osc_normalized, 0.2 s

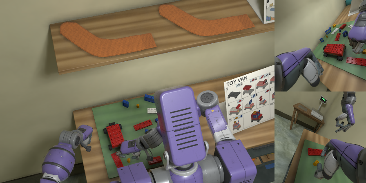R 350 146 822, 1 1 -100, 40 92 2, 15, tips 17 26 106, 17 67 107, 6 44 74, -10 40 66. L 447 313 893, 0 0 -100, -82 57 0, 0, tips 21 -44 80, 17 -47 124, 6 -44 74, -10 -40 66. Base. Camera -371 313 2361, 57 -16 -81, -28 -96 0

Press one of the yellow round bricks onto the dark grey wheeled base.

[0.006, 0.000, -0.053, 0.000, 0.000, 0.000, 0.67, -0.002, -0.009, 0.000, 0.000, 0.012, 0.006, 0.000, 0.000, 0.000, 0.002, 0.000, 0.007, 0.000, 0.000, 0.000, 0.000, 0.000, 0.000, 1.00, 0.000, 0.000, 0.000, 0.000, 0.000, 0.000, 0.000, 0.000, 0.000, 0.000, 0.000, 0.000, 0.000, 0.000, 0.000]
